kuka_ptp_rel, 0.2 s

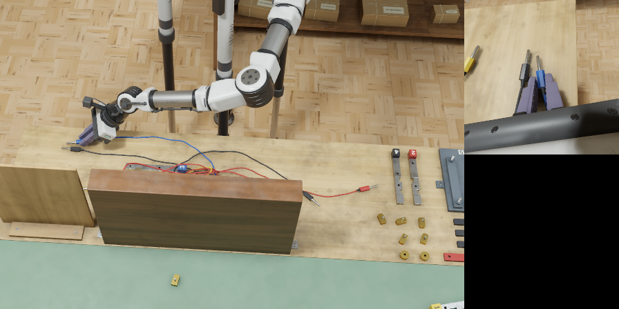R joints 62 83 107 86 126 34 -43, 3 -659 16, -43 -57 -70, -80 60 1, 14. Torso joints 679. Base. Camera 1041 -1205 1596, -36 43 -83, 74 67 3

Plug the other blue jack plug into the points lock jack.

PTP_REL {A1 -0.39, A2 1.17, A3 -0.67, A4 0.99, A5 -1.27, A6 0.79, A7 0.37}
GRIP(0.3)
